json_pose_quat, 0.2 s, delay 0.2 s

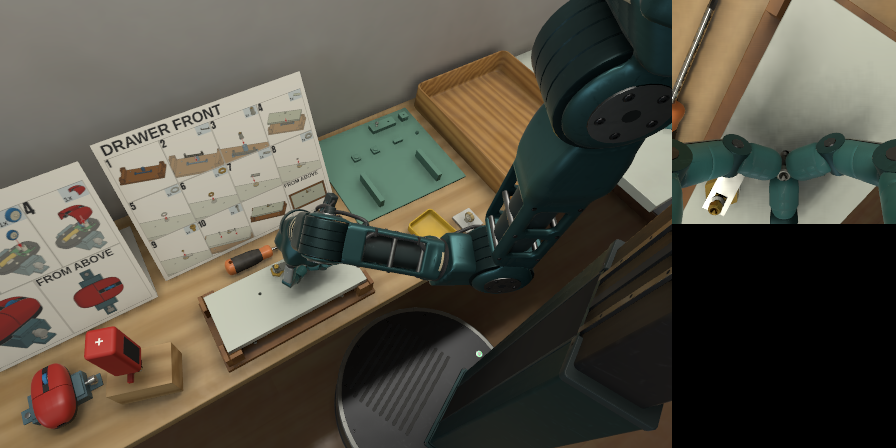R 348 97 68, 2 -1 -100, -90 44 -2, 5, tips 0 -11 136, 9 5 136, -9 5 136. Base. Camera 103 384 831, 28 -45 -85, -82 -57 3
{"arm": {"position": [0.348, 0.097, 0.068], "rotation": [0.005, -0.531, 0.847, -0.009], "gripper": 0.005, "thumb": [0.000, -0.011, 0.136], "index": [0.009, 0.005, 0.136], "middle": [-0.009, 0.005, 0.136]}, "base": [0.000, 0.000, 0.000]}

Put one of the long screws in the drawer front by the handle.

{"arm": {"position": [0.347, 0.097, 0.060], "gripper": 0.000, "thumb": [0.000, -0.009, 0.135], "index": [0.007, 0.003, 0.133], "middle": [-0.006, 0.002, 0.134]}, "base": [0.000, 0.000, -0.001]}
